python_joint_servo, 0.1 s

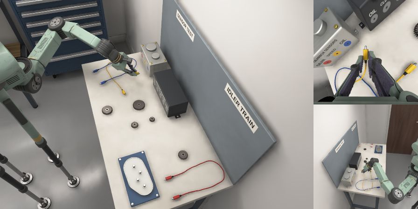R joints -32 100 77 118 103 79 -22, 709 -262 73, 48 -27 -83, -83 -44 -34, 13. Torso joints 597. Base. Camera 101 -1002 1073, 44 39 -81, 70 -71 4
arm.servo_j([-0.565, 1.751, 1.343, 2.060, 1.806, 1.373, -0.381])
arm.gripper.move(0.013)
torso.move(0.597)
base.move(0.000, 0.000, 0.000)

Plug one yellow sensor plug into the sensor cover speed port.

arm.servo_j([-0.609, 1.734, 1.338, 2.084, 1.860, 1.370, -0.521])
arm.gripper.move(0.000)
